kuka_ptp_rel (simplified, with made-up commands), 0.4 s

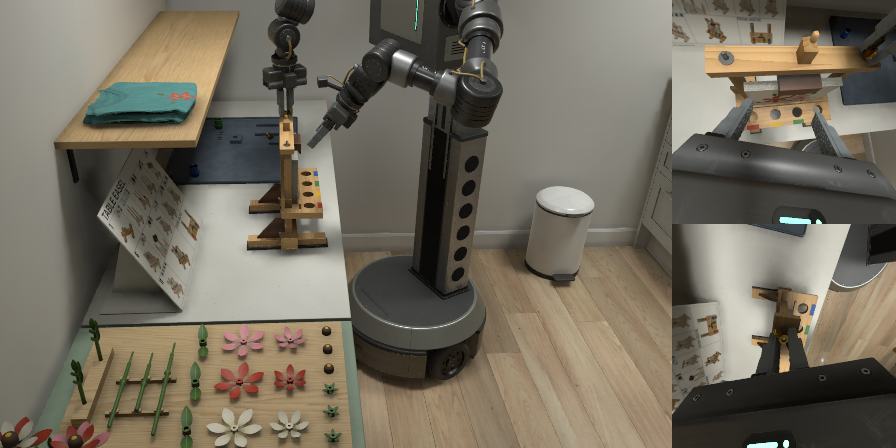R joints 104 -15 -113 64 -72 23 83, 549 63 1095, 1 -1 -100, -100 6 -1, 13. L joints 58 51 -55 121 -69 -23 -79, 536 220 1074, 46 -43 -78, -67 -74 1, 82. Torso joints 868. Base. Camera 1275 1605 1734, -43 -75 -51, -87 50 1

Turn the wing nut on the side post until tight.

R: PTP_REL {A1 -0.28, A2 0.10, A3 0.39, A4 0.52, A5 -0.33, A6 -1.19, A7 49.86}
R: GRIP(46.8)
L: PTP_REL {A1 -0.22, A2 -0.05, A3 -0.04, A4 -0.14, A5 0.20, A6 -0.15, A7 -0.27}
SET_torso({t1 1.6})
